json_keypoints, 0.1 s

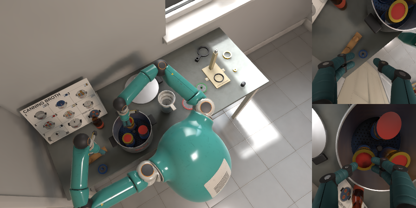R 408 77 145, 0 0 -100, -75 66 0, 30, tips 0 -23 143, 12 24 145, -12 25 145. L 379 327 221, 1 0 -100, -90 -43 0, 43, tips 0 31 145, 12 -30 146, -12 -30 146. Base. Camera -75 261 1424, 30 -27 -92, -75 -66 -5
{"right": {"points": [408.9, 77.2, 264.8, 427.5, 60.8, 144.7, 389.4, 93.9, 144.9], "thumb": [0.0, -23.1, 143.4], "index": [11.5, 24.4, 145.4], "middle": [-11.5, 24.6, 145.4]}, "left": {"points": [378.0, 327.3, 341.1, 350.2, 313.5, 220.9, 407.1, 340.8, 221.2], "thumb": [0.0, 30.5, 145.2], "index": [11.5, -29.7, 146.4], "middle": [-11.5, -29.7, 146.4]}, "base": [0.0, 0.0, 0.000]}

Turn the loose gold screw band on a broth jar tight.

{"right": {"points": [407.7, 77.4, 260.8, 438.3, 70.5, 140.8, 377.3, 85.8, 140.8], "thumb": [0.0, -30.5, 146.1], "index": [11.5, 29.4, 146.4], "middle": [-11.5, 28.6, 146.4]}, "left": {"points": [377.7, 327.4, 341.4, 349.8, 313.4, 221.2, 407.2, 341.0, 221.6], "thumb": [0.0, 30.6, 145.1], "index": [11.5, -29.8, 146.3], "middle": [-11.5, -29.8, 146.3]}, "base": [0.0, -0.2, 0.000]}
